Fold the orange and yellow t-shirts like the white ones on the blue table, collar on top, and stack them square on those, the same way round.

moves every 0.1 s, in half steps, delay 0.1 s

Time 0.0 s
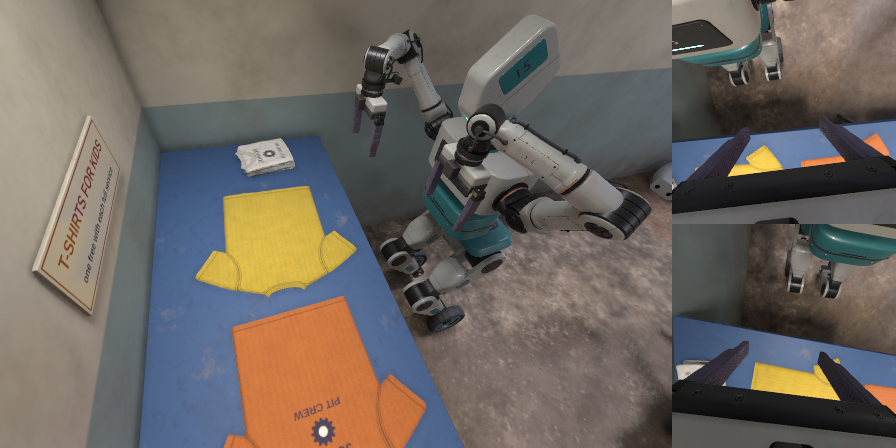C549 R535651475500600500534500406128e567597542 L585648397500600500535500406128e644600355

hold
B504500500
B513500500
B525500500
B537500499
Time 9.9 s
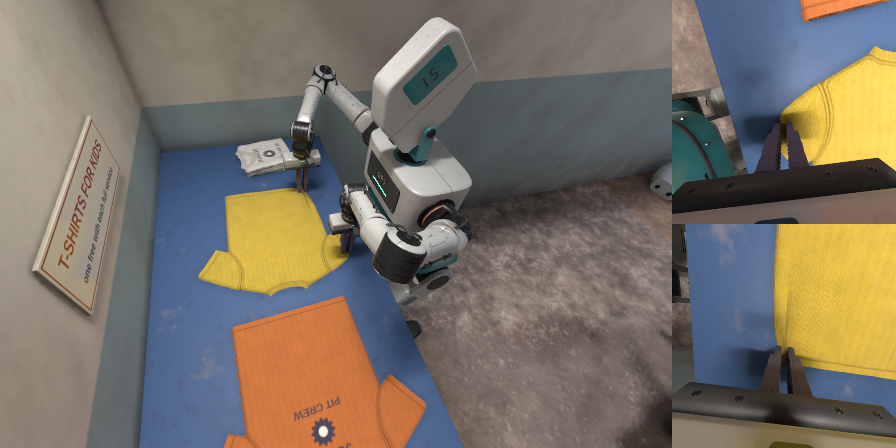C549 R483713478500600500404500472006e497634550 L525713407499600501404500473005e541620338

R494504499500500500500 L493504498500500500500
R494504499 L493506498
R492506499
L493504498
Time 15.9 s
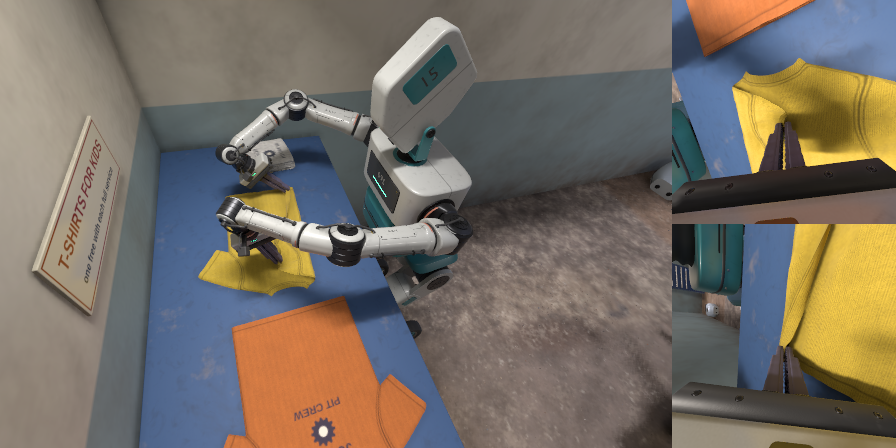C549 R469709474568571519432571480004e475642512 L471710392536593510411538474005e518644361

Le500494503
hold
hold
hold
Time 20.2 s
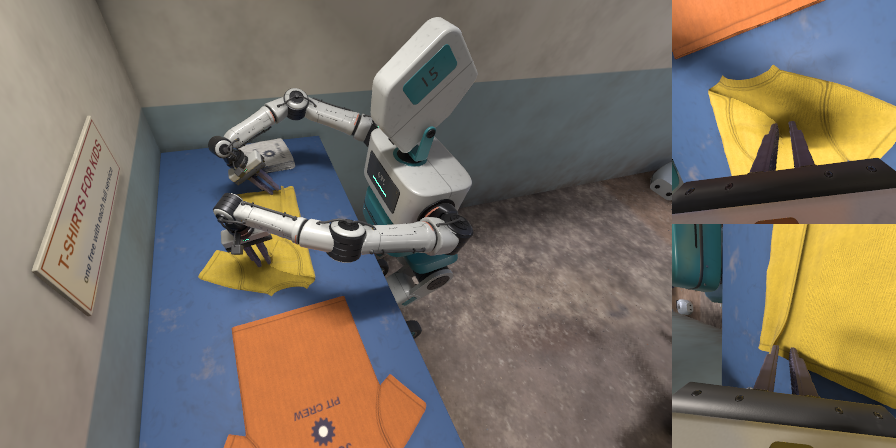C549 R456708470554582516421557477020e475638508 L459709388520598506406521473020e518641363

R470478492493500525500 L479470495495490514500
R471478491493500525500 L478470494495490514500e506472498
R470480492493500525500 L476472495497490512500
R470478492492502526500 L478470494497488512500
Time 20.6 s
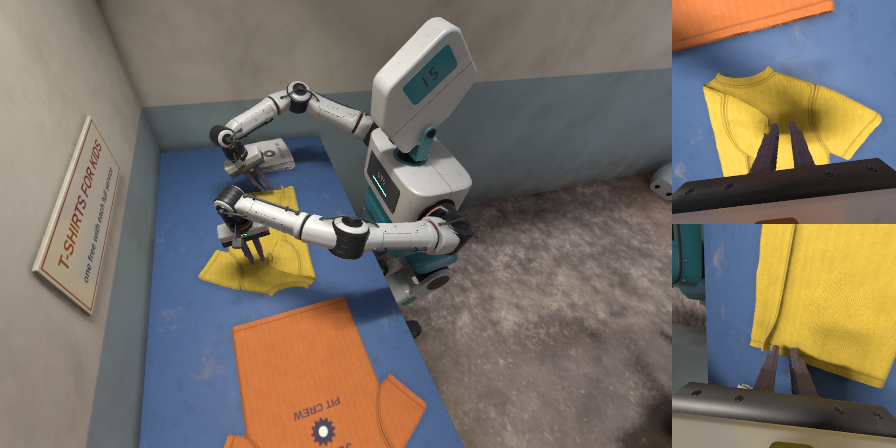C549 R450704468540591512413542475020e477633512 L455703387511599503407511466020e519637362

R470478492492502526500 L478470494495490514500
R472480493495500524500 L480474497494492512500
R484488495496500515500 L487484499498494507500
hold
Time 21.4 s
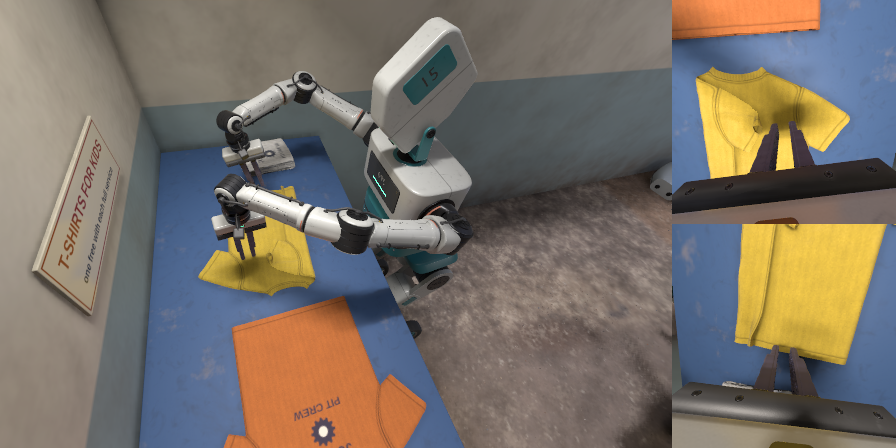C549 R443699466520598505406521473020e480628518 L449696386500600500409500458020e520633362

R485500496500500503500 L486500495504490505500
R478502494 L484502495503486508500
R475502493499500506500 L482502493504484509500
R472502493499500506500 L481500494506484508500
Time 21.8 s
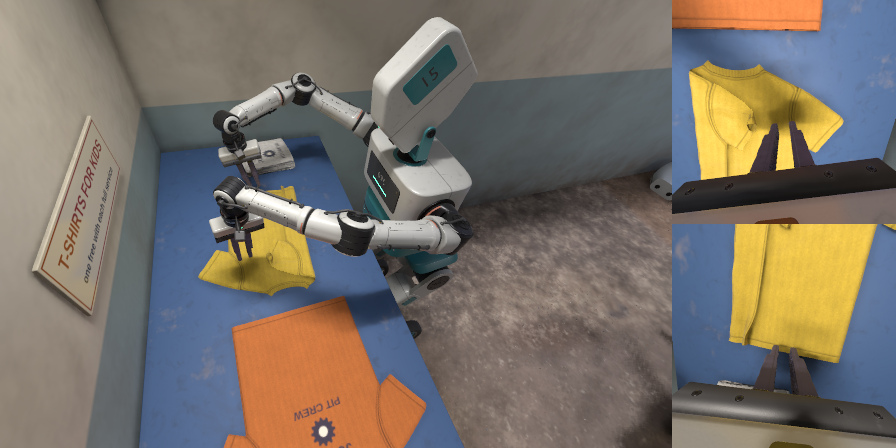C549 R439699465518598505405518473020e479629515 L446697385495600503414497449020e521633360

R470500492499500506505 L478500494507482510505
R470502492498500507500 L472502493507480512500
R470504492498500507500 L471502491507480512500
R470504492499498508500 L471502491508478511500e505498489
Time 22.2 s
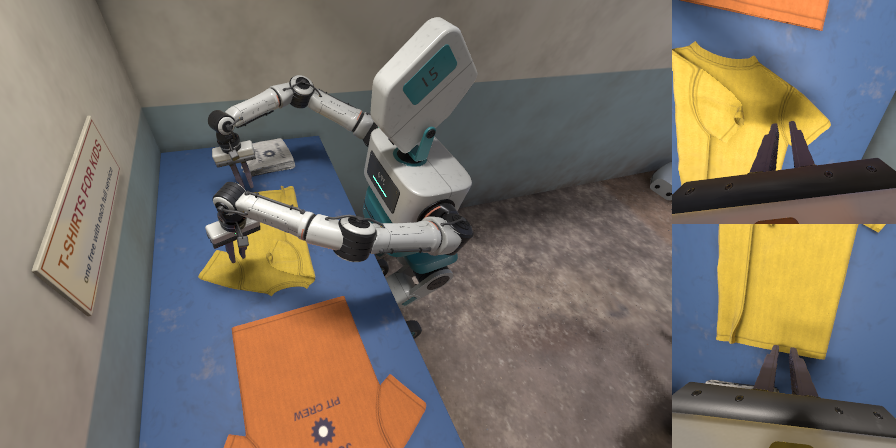C549 R432700463513599503405514473021e478630512 L440697383486599506423493437025e522634357

R471504491499498508500 L470502492508476511500
R471504491498500507500 L468502494507476512500
R472506493498500507507 L467504492508476514505
R475506493499500508500 L467506492508476514500
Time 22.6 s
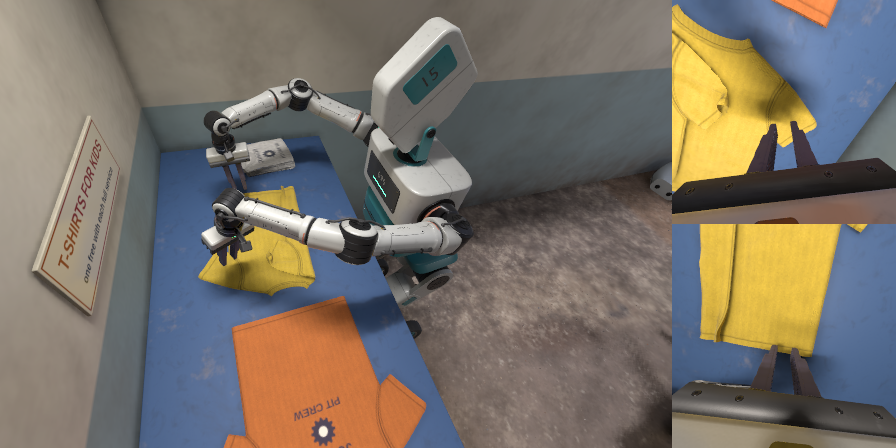C549 R426701462508600502404508472032e477631509 L433698381475597509436491423030e522634355

R478506494499500508500e500496493 L467506492508476514500
R479506495498500507500 L466506495508478514500
R482508496498500507500 L467506492507478512500
R485510496499500506500 L467508492507478512500
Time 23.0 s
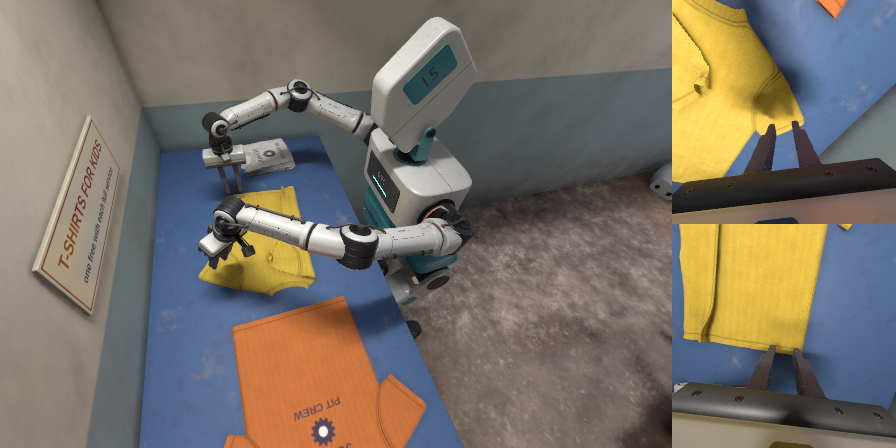C549 R421702460503600501404503472032e477631508 L426699380464593509452490413030e523636354

R488510497499500506500 L469508495508478511504
R490514497 L472512496510480510500
R492520499 L470514497510482507500
R492522499 L472524498511484505500
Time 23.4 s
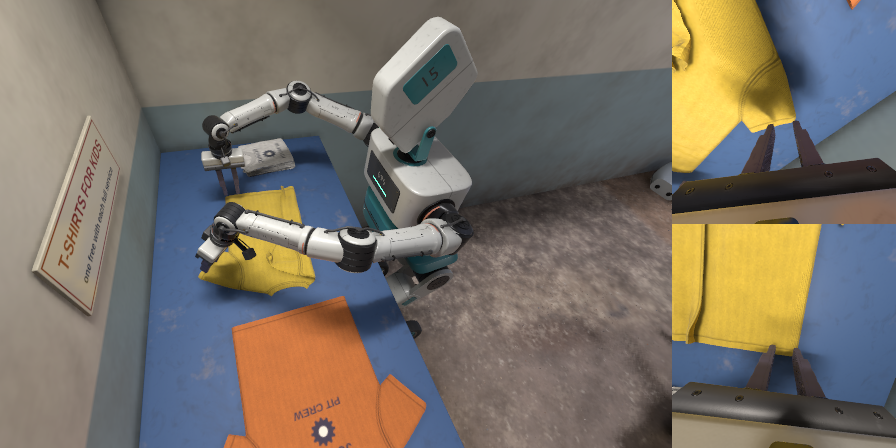C549 R419705460500600500404500472032e477632508 L420701379457590509465492407034e522637353

R493522498 L474532504511486505500e489522513
R496520498 L476532505508488504500e491520514
R497518500 L482528503507490502500e491520511
L490518503504494502500
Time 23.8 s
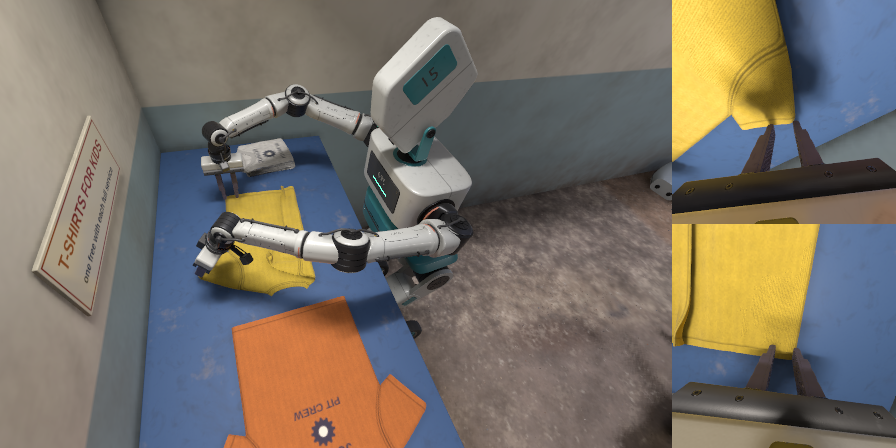C549 R418710459500600500404500472032e476635506 L414708379453588511476499403034e519643357

hold
hold
L500498500500500500500
hold
R500502500 L500502500
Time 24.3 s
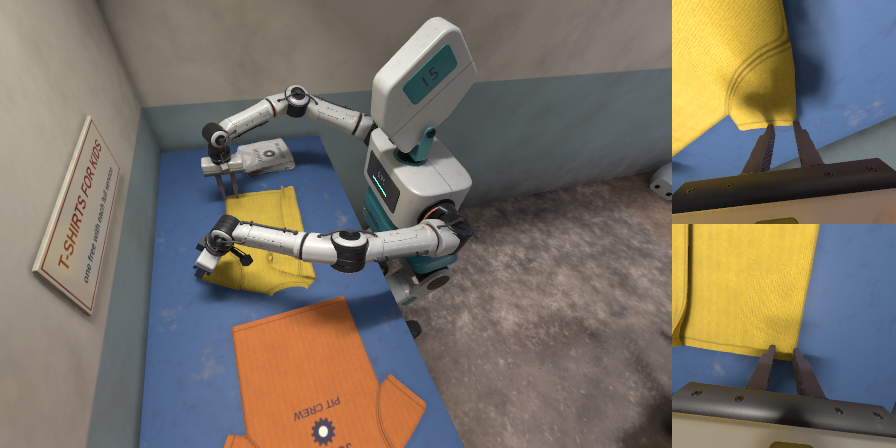C549 R418710459500600500404500472032e476635506 L414709379453587511477500403034e519644357

R500508497 L500508500
R500514497499502498500 L500512500502498499500
R500510500 L500510500
R500504500500500500500 L500504500500500500500
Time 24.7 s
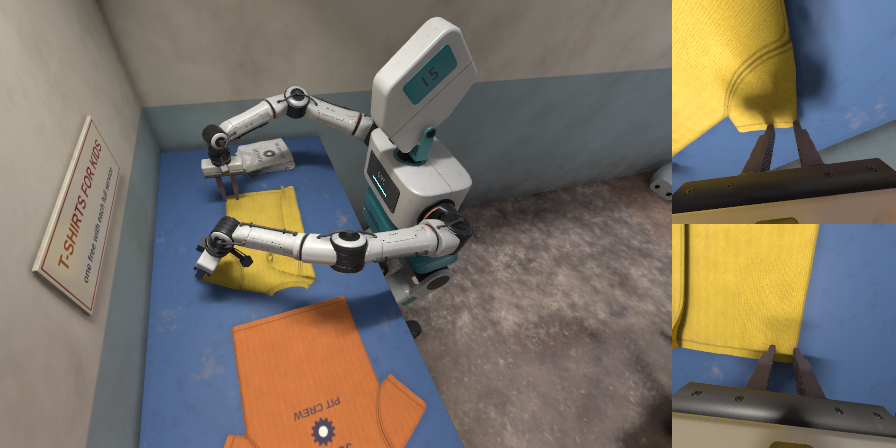C549 R418712459501600500404501473032e475636506 L414711379453588511478500402034e519645357

hold
R500500500
hold
R500502500 L499502498
R500506500 L497506500
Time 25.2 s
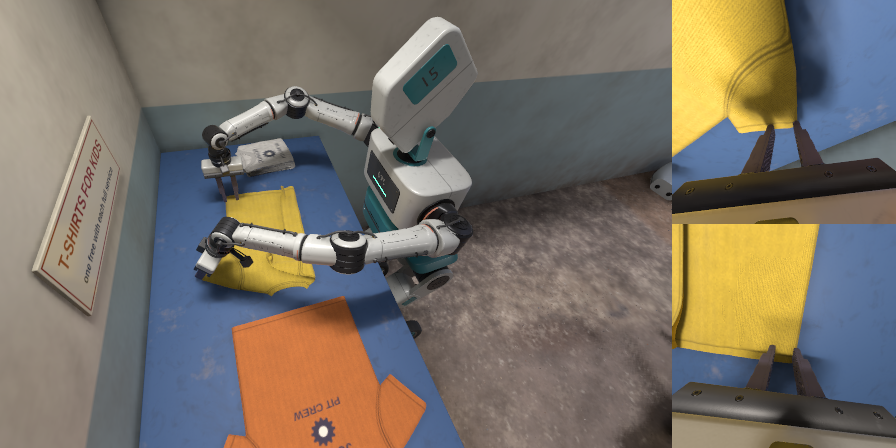C549 R418712459500600500404500473032e475636506 L414711379453588511478500403034e519645357

R500508500 L497508502
R500508500 L497506502
R500508500 L497508502
R500508500
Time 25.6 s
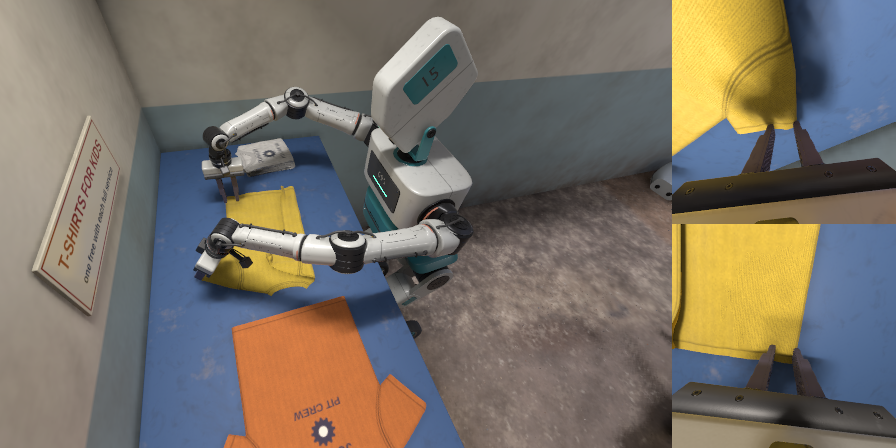C549 R418713459500600500404500473032e475637506 L413712379453587511478500403034e518646358

L498508501
R500510500500500500495 L498510501500500500494
hold
R503508500500500500490 L500510503500500500490
L498510504
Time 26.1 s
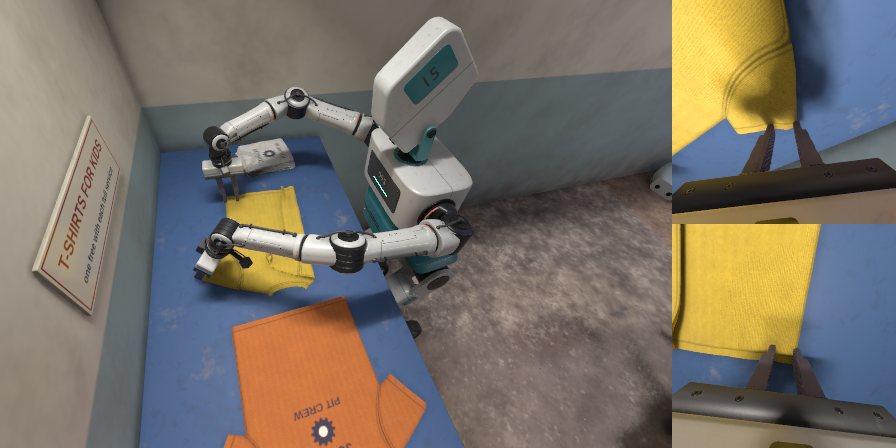C549 R418713459500600500404500473023e475637507 L413712379452587511478500403034e519646358

R503510500500500500496 L499510506500500497490
R504510502 L501510504500500497494
R504508502499500498495 L501510504499500498490
R507508502 L501510504499500498495
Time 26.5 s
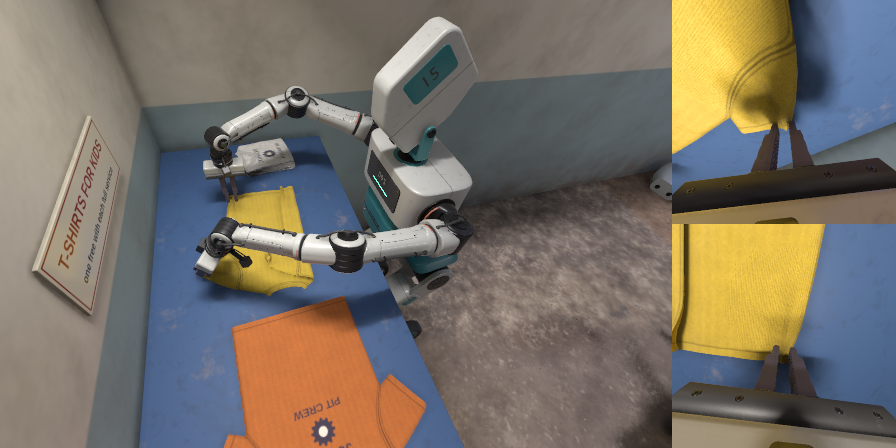C549 R419713459500600500404500473013e475637508 L413712380453587511478501402012e518646358

R507510502500500500497 L501510504500500500497
L502512506
R504508502502500499495 L500512507499502498494
R507508502502500499495 L501512509500502497494
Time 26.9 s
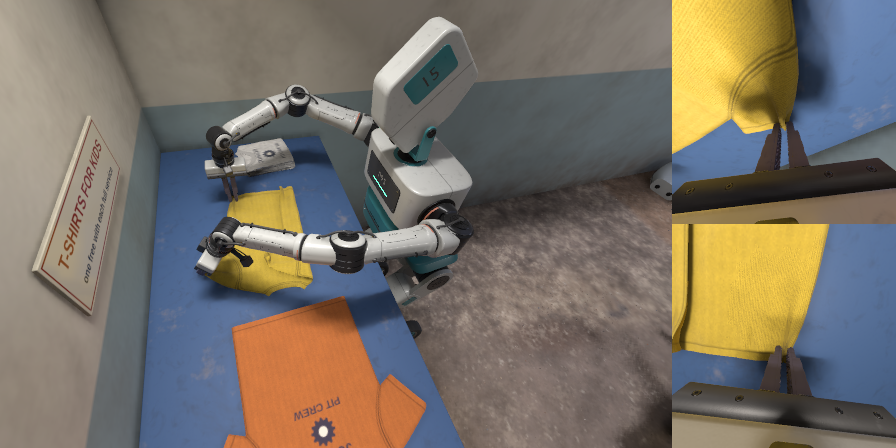C549 R420713459500600500404500473005e476636509 L413712381452587511478500402013e518646358

R507508502 L503512508500500497493
L502512503
R502510503 L501512504
R502510503500500497490 L501514504
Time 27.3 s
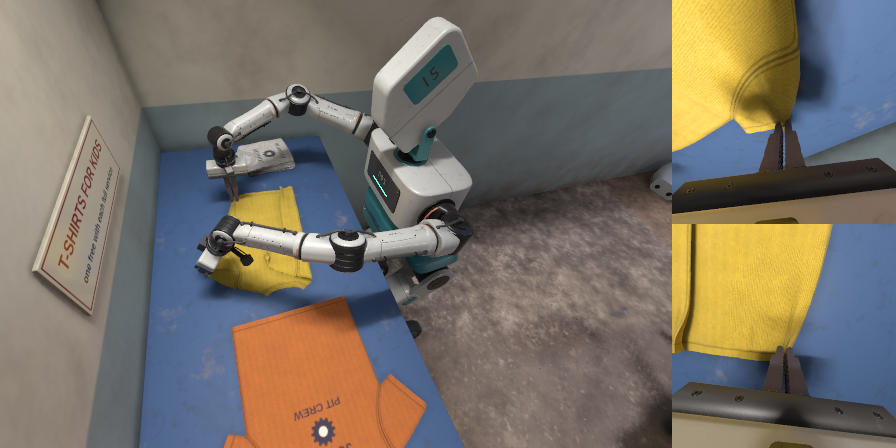C549 R421713460500600500404500473005e476636510 L413712381452587511478500402005e518646358

hold
hold
hold
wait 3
R501504502499498506500 L504494505500502500500
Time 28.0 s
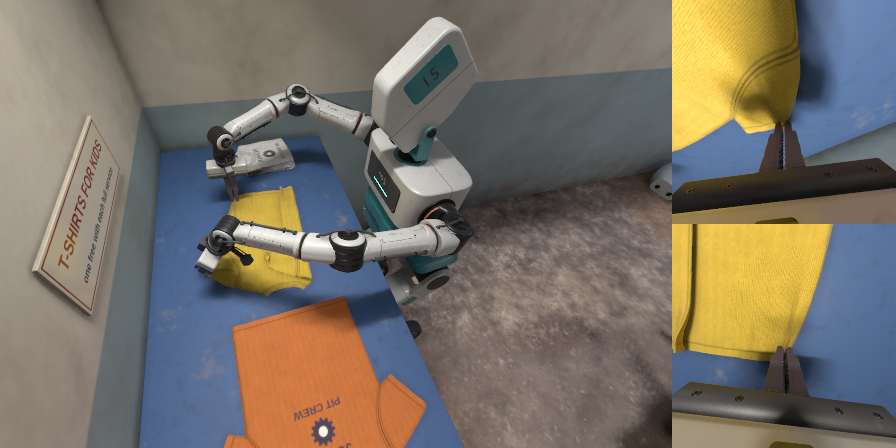C549 R421713460500600500404500473004e476636509 L413712382452587511478500402004e518646359

R502498503499498508500 L506474505
R505492504498500511500 L507458502498500504500
R504488502497500512500 L512454503499500506500
R506486501497500512500 L518454504499500506500
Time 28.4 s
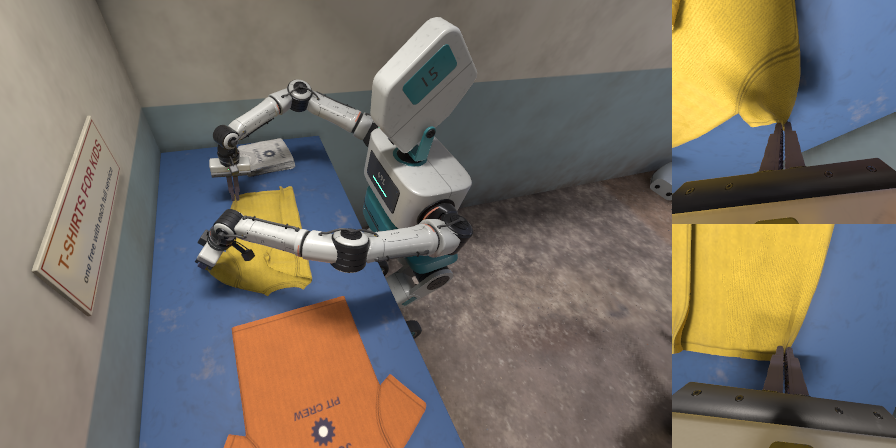C549 R422712460492600498404492473004e478633516 L415704382450586510477498403004e521641355

R507486502497500512500 L521456505499500506500
R508488501497500512500 L526460506499500506500e522458476
R508488501495500511500 L529462506498500504500
R510488503497500510500 L533464508498500504500
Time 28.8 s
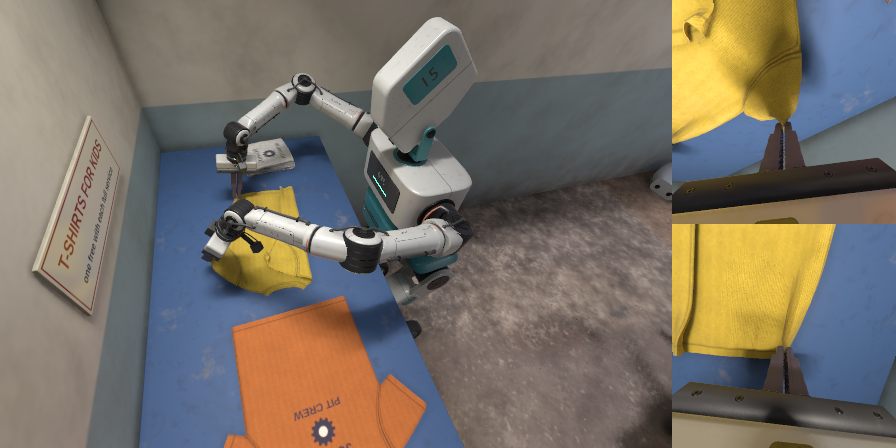C549 R423709461483598495405482473004e481631522 L421695384446584509477496403004e526632349

R511488505498500511500 L536468508499500506500
R512492503497500512500 L540470508
R515492504497500512500 L543472511500502503500
R514492505495500511500 L544474513499502506500e533464481
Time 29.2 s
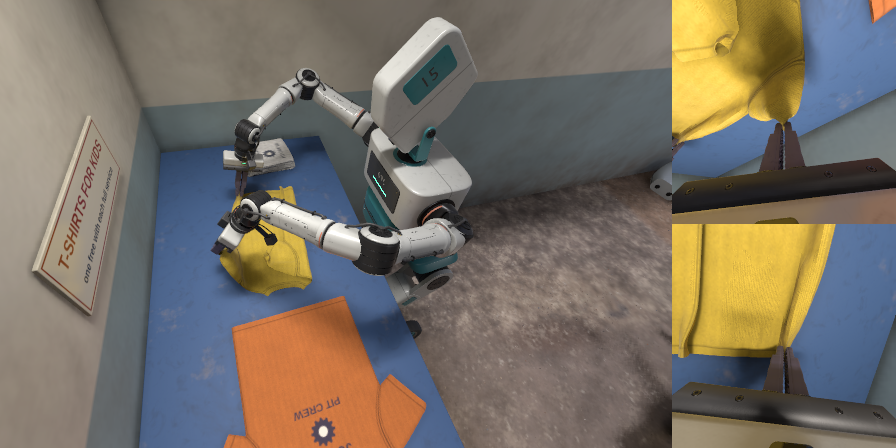C549 R426707461475597493407474473004e483629526 L428689385444582509478495403004e531626345

R515492504497500510500 L545478511499500506500e535462484
R515494504498500511500 L550484511498500504500
R515496504497500512500 L551488512498500504500
R518498504497500512500e512510531 L552490514498500504500
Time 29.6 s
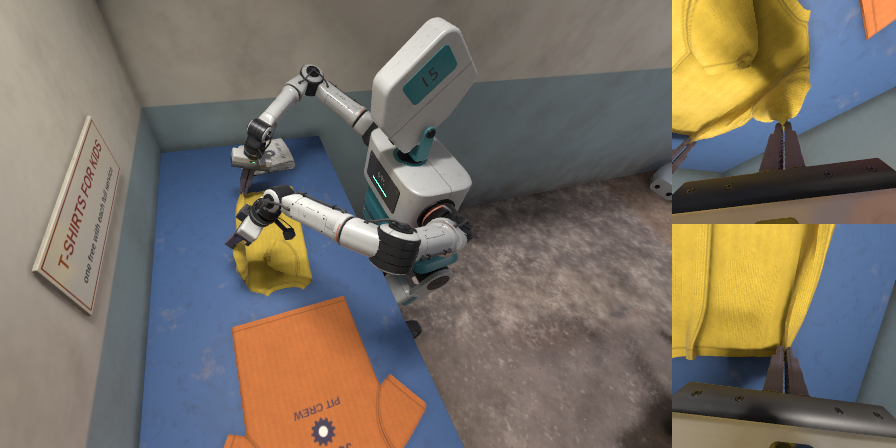C549 R429705462466594491410465474004e487628534 L440684389440579508478492403004e541617340

R516496505497500512500e511514529 L552492514498500504500
R516498505498500511500 L551498512499500506500
R517498503495500511500 L551502512
R517500503495500511500 L553504511500500503500
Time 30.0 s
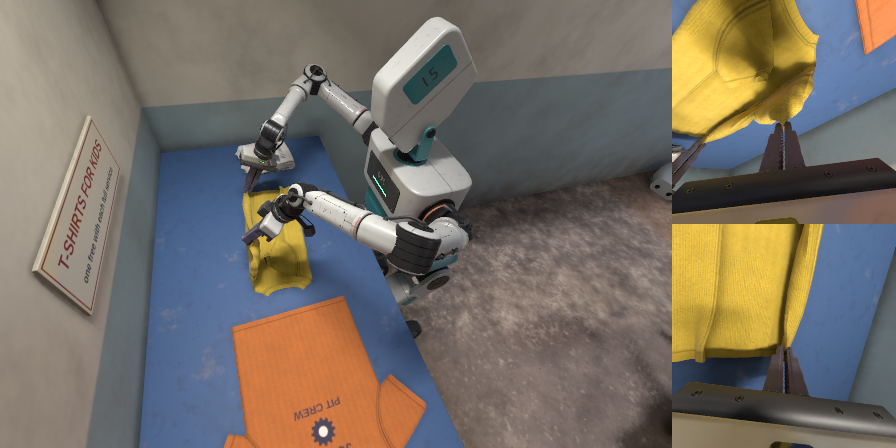C549 R433705463458590488414456475004e490630540 L452683392437577507478491403004e548612337

R516502505497500512500 L552508514498500504500e525482494
R516502505498500511500 L549514513499500506500e520484497
R515502504498502511500 L548516512499500506500e516490495
R514504505497502512500 L547520510498500504500e512494496
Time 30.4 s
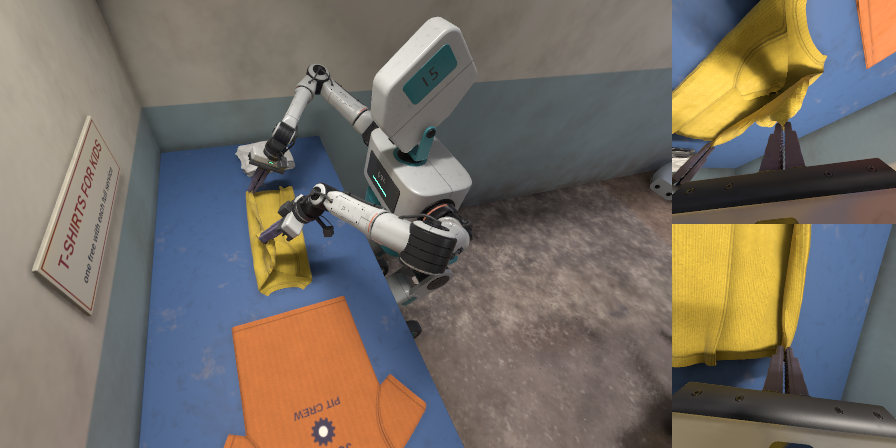C549 R436705464451586486417449476004e492632543 L461685394434574506478489403004e552610336

R514506505497500512500e509522523 L543522511498500504500
R512506503497500512500e506526518 L540526510498500504500
R512506503498500511500e505524516 L539530509498500504500
R511508502498500511500 L535532507498500504500
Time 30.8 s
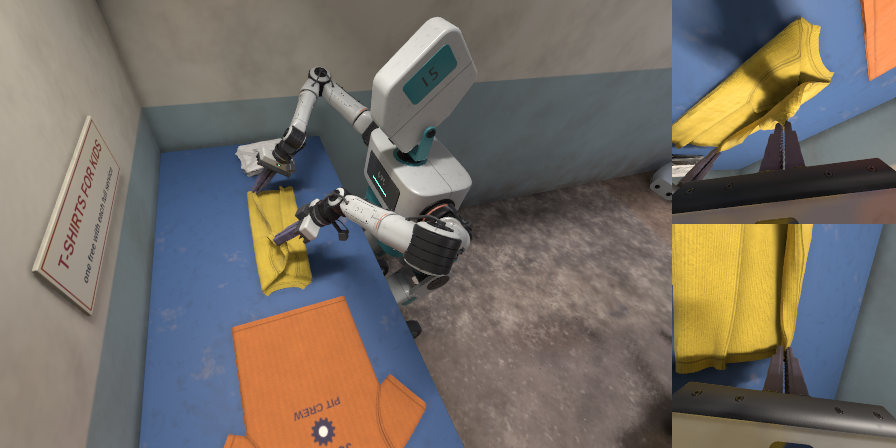C549 R440706465442580484423440478004e494637548 L472691397431572505479487403004e553610335

R510508503497500512500 L530534508498500504500
R508508504497500512500 L528536507498500504500
R507510502495500511500 L524538505499500506500
R506510501495500511500 L520540503499500506500
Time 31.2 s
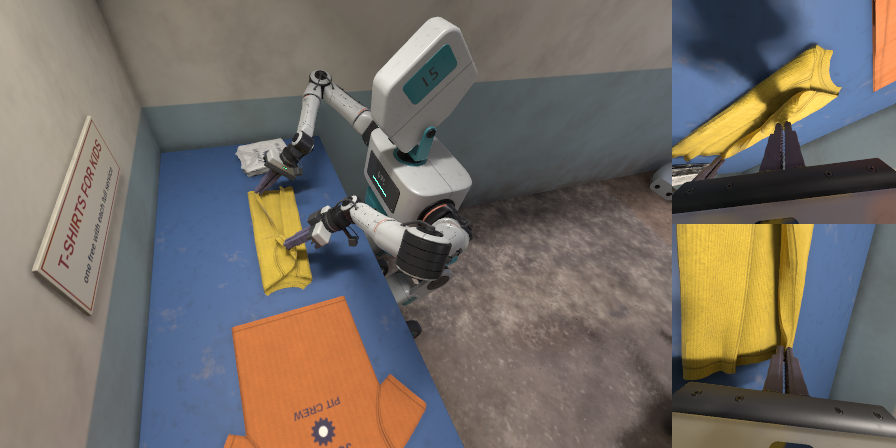C549 R442708466435574482428433480004e495640550 L478699399428569504480485403004e549614335

R506510501497500512500 L515540504499500506500
R503510500497500512500e499524506 L510540503499500506500e470528507
R500508500498500511500e498526504 L507538502498500504500
L503524500
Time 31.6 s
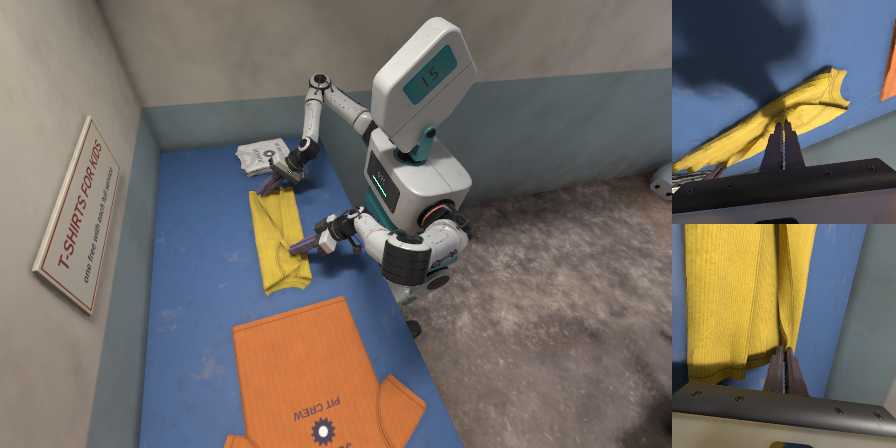C549 R442710466429568481435427482004e495645551 L480708399425566504480483403004e542621336

R500502500500500503500
L502502499500500500500
hold
R500500500
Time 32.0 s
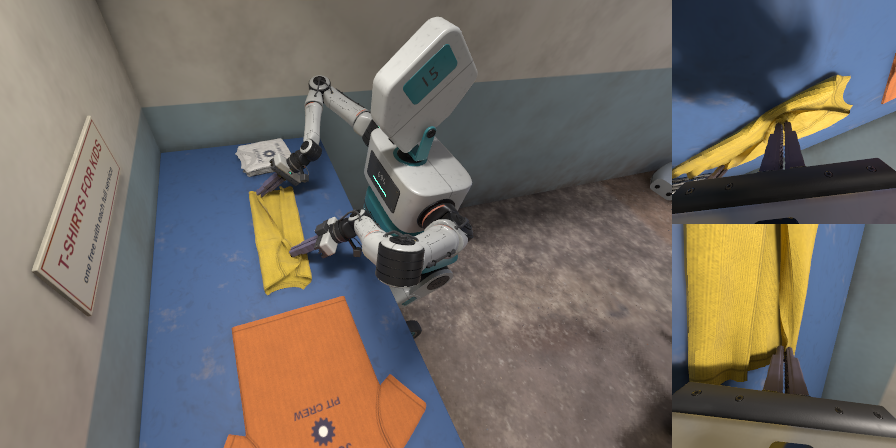C549 R442710466428567480435426482004e495645551 L481708399425566503481483403004e541621336

hold
hold
R500500500
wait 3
R500498500 L499498498
R496490498 L496486498
R493482498 L492474499
R492478496498502501500 L489462498
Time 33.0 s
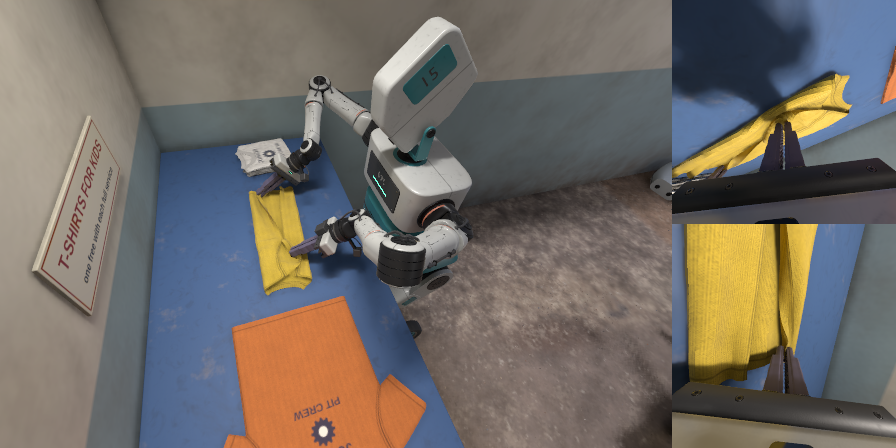C549 R442709466429567480435426482004e495645551 L480707399425566504480483403004e543619335

R490478497 L488456497
R490482497501500494500 L482454496
R490488497503500490500 L479454495e530470500
R492490499503500488500 L474454492500500497500e533466501
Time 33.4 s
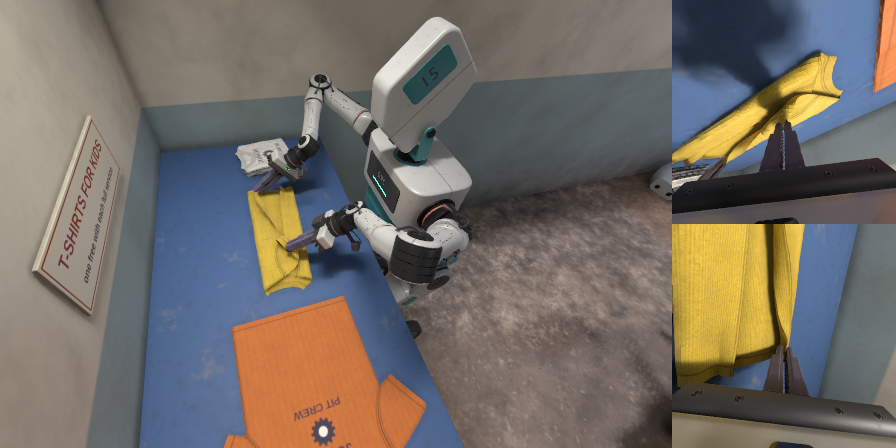C549 R440705465430569481433428482004e495642551 L477697398425566503480483403004e549613335

R493492498503500488500 L470454490502500489500
R493492498504500485500 L466454490504500482500
R494494499504500485500 L461456491506500478500
R494494499504500485500 L455462489508500477500
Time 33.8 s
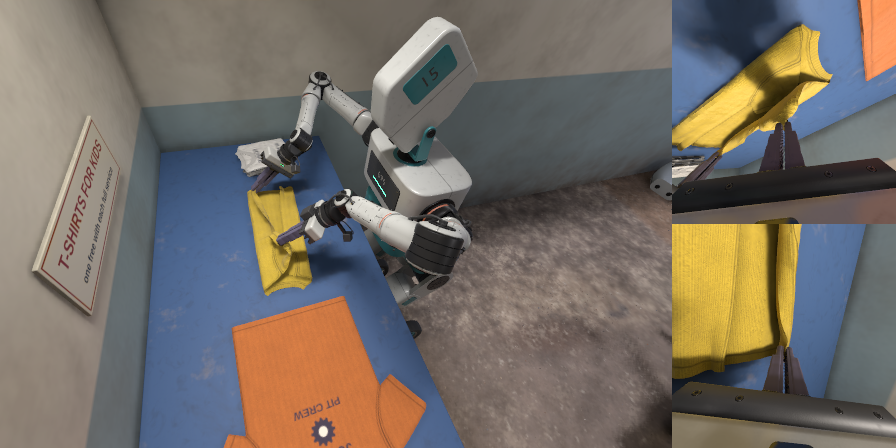C549 R439703465437576483427435481004e494640549 L471688396430571505479486403004e555608336

R493496498504500485500 L452470488506500478500
R490498497504500485500 L449480488502500486500
R490498497503500488500 L446488487
R489498498502500489500e493484483 L446494487500502500500e474512509
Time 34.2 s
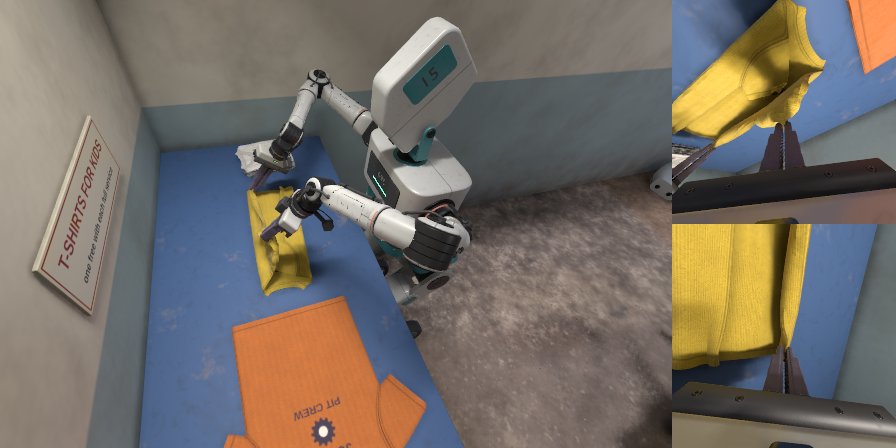C549 R437702464447584486419445478004e492637545 L459681393442581508478493403004e550609338

R488500497503500490500 L451500487e477512509
R482506496 L456510487e477514509
R478512494 L463518490
R476512495 L470522492
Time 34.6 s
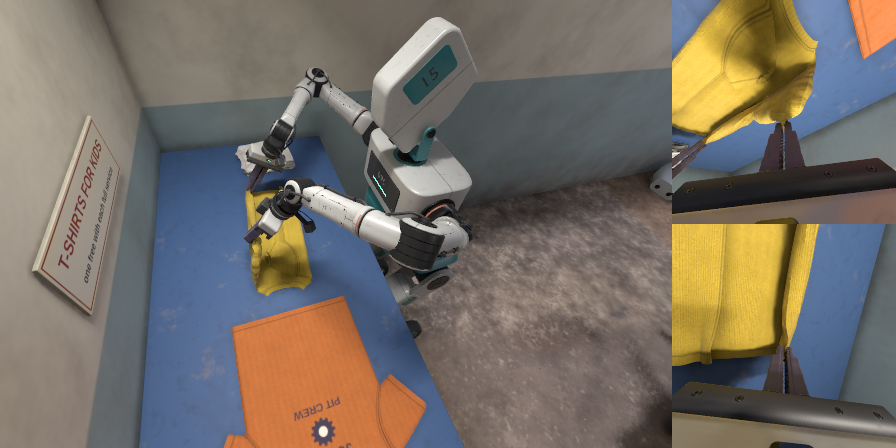C549 R434702463452587487416450478004e490635543 L449681391442581508477494403004e546611339

R479508495 L475522493
R488506497 L485514496
hold
hold
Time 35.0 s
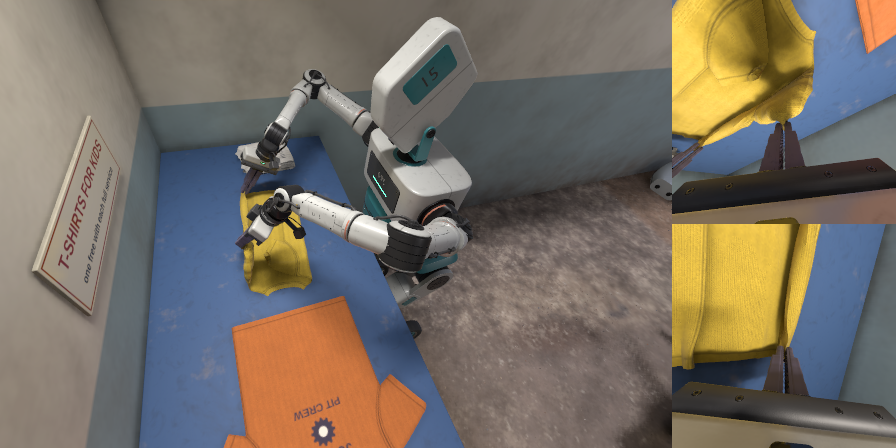C549 R430704462452587487416450478004e489635541 L444685389442581508477493403004e542615340

hold
hold
R510500503 L514502502
R516502505 L526502506500498500500
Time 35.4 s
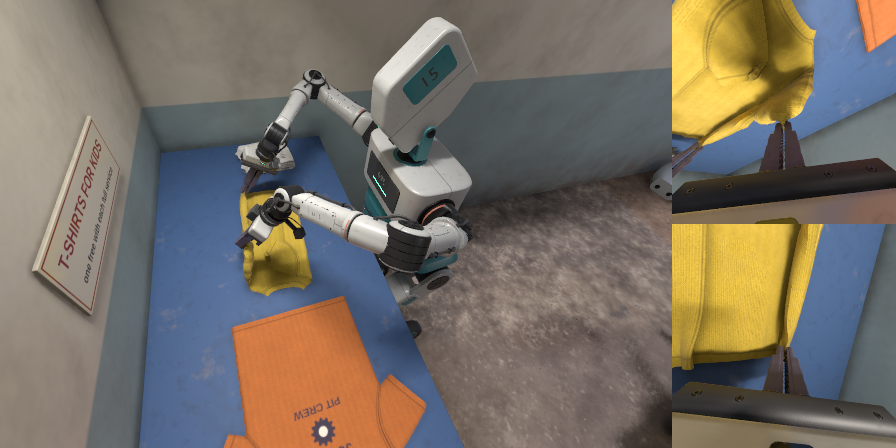C549 R430704462452586487416450478004e489635541 L444685389442581508477493403004e543615340

R519504506 L533504508
R518506504 L534506510
R515506504498500504500 L536510508500500503500
R511506505497500510500 L533510508499500508500e520482497
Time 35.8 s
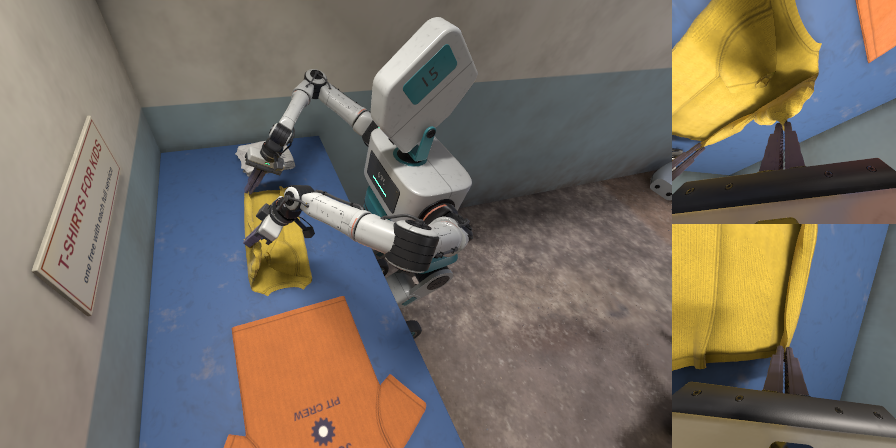C549 R434705463451586487417450478004e490636543 L451686391441581508478493403004e546613339

R510506503498500511500 L530514508497500512500
R508506501498500511500 L529518506495500516500
R507506502497500512500 L529524506496500518500
R507506502495500514500 L528526507496500518500
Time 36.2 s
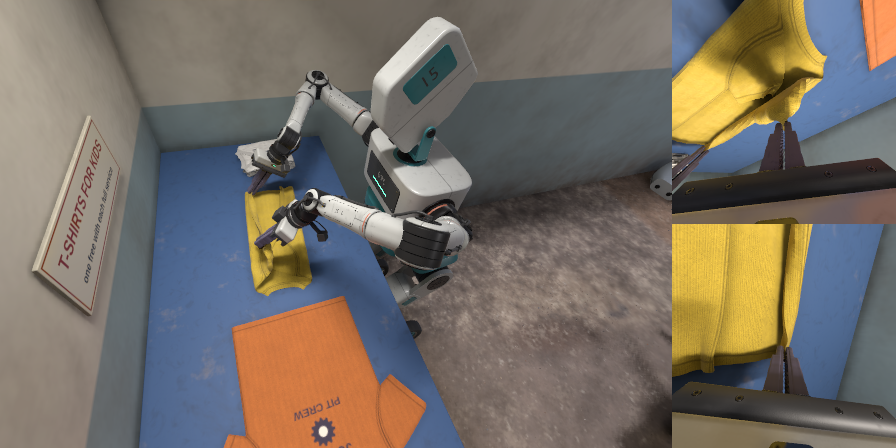C549 R436707464445582485421443479004e491638546 L458689393434575506479489403004e549609338

R507506502497500512500 L525530507495500516500
R506506501497500512500 L523530508496500515500e482522496
R503504500497500512500 L522532506
R503504500497500512500 L520534507
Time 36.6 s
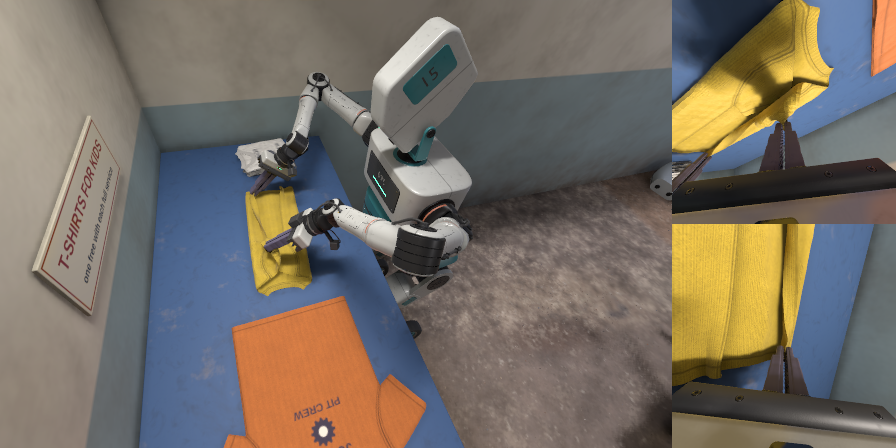C549 R437708464437576483427435480004e493641548 L463696394425566503481483403004e548613337

R503504500498500511500 L516536505
R501502502497500510500 L515536504
R500502500499500508500 L515534504
R502502499498500507500 L512528503e485516503
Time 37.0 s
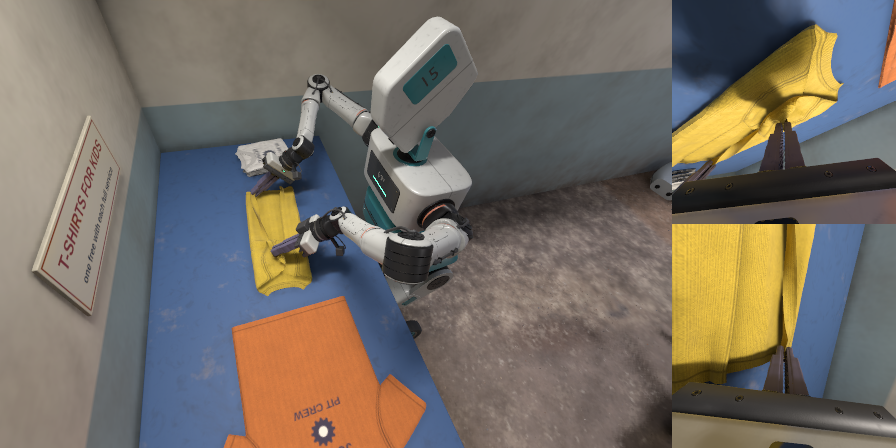C549 R438708465431570481433428482004e493643550 L467703395424565503481483403004e544618336

L506516501
hold
hold
L500500500
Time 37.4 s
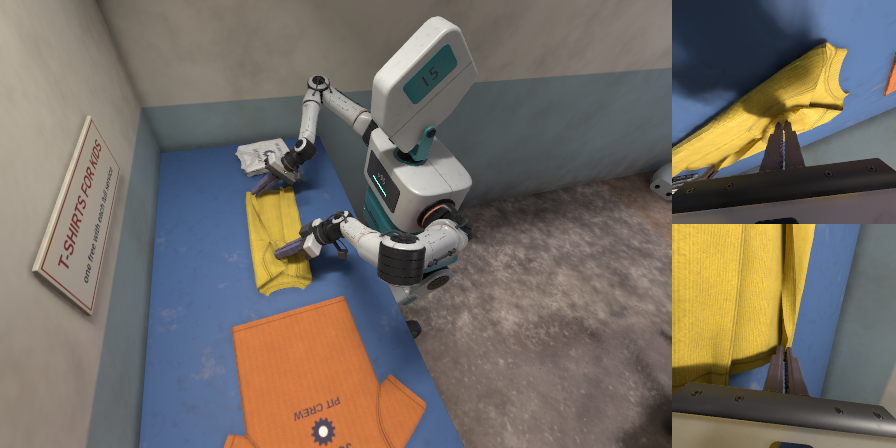C549 R438709464429567480435426483004e494644550 L469707396424565503481483403004e542621336

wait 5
R500500500501500502510 L500500500500500500510
R497500500 L500500500498500501500
hold
L500502500
